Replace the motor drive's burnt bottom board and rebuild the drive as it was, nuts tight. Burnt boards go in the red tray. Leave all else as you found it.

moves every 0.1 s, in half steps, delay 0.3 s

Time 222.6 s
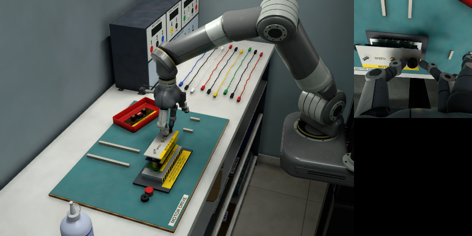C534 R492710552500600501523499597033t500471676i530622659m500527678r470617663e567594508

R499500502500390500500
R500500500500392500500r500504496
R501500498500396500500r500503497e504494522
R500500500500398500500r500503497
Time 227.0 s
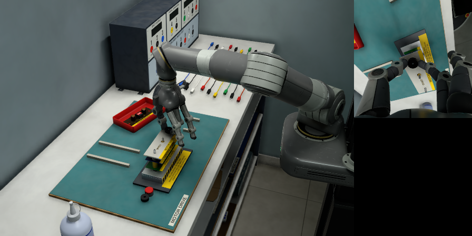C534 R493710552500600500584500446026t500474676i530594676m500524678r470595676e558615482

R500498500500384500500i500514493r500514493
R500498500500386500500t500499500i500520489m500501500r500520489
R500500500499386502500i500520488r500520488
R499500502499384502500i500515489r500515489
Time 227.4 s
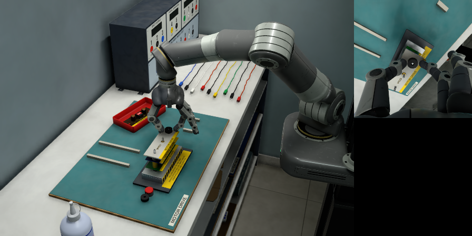C534 R493710552500600500598500522032t500472676i530595676m500526678r470595676e562605491

R499498502500386500500t500499500i500511491r500511491
R500498500500386500500i500508493r500508493
R500500500500386500500i500505496
R500500500500390500500
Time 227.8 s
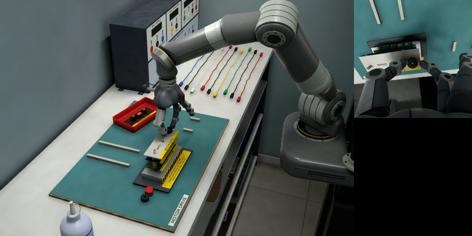C534 R492710552500600500544500590033t500471676i530618663m500527678r470618663e566596504

R500500500500392500500r500501499e508488531
R500500500500392500500
R501500498500392500500
R500498500498394499500
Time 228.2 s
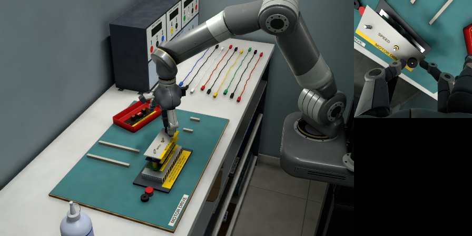C534 R492710552500600500450500587034t500470676i530624657m500527678r470624657e570590516

R500500500498396499500
R500502500500396500500
R500504500500396500500t500504500m500495500
R500502500500396500500
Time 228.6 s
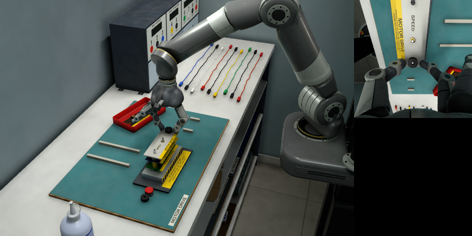C534 R492710552500600500402500521034t500470676i530624657m500527678r470624657e571588524

R500502500500408500500t500504500m500495500e503498513
R502500501500450500500t500504500m500495500
R501500498500500500500t500504500
R500500500500554500500t500504501m500500499
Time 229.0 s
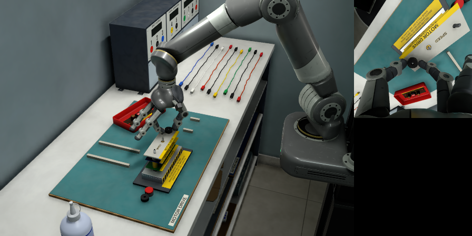C534 R492710552500600500412500453027t500473676i530624657m500523678r470624657e572588528

R500500500500592500500t500503499i500499501m500493497r500499501
R500500500500604500500t500509497i500494505m500484494r500496504
R500500500500604500500t500514494i500493506m500475490r500493506
R500500500500606500500i500492506r500492506
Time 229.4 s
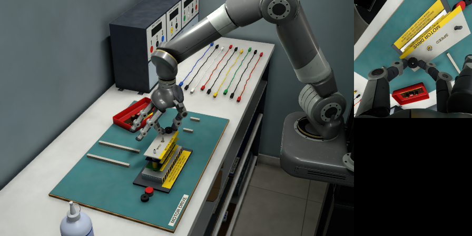C534 R492710552500600500406500467024t500475676i530624657m500523678r470624657e572588528

R500500500500606500500t500515494i500492506r500492506e493508467
R500500500500606500500i500492506m500477491r500492506
R500500500500608500500i500492505r500492505
R500500500500610500500i500492505r500492505
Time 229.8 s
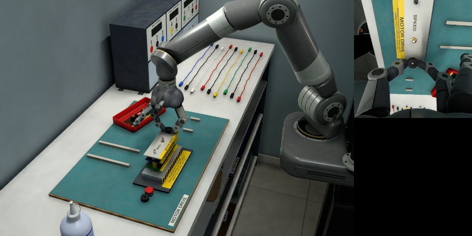C534 R492710552500600500411500546021t500476676i530616664m500520677r470617663e571589523

R500500500500610500500i500492505r500492505e491514458
R500500500500612500500i500492505r500492505
R500500500500612500500i500492505r500492505
R499500502500614500500i500494503r500492504
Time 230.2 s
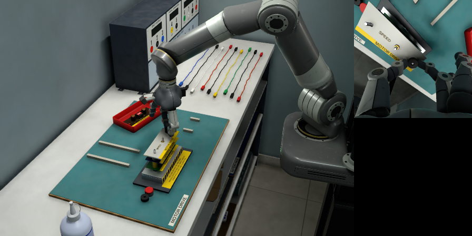C534 R493710552500600500486500599021t500476675i530606671m500520678r470606670e568592512

R499500502500616500500
R499500502501616498500e479538440
R499500502501616498500i500498500r500497501
R499500502502614501500
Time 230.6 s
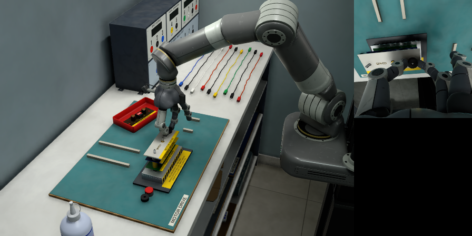C534 R493710552500600500559501581021t500476675i530598675m500520678r470598675e566595505

R499500502502616501500i500498501
R499500502500616500500
R499500502500616500500
R501500502500616500500
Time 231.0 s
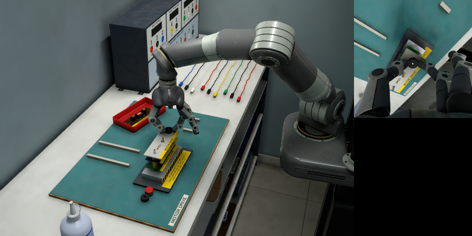C534 R493710552500600500600500504021t500476675i530596676m500520678r470595676e562604492

R501500502500616500500
R499500502500592500500
R501500502500544500500
R501498502500512500500
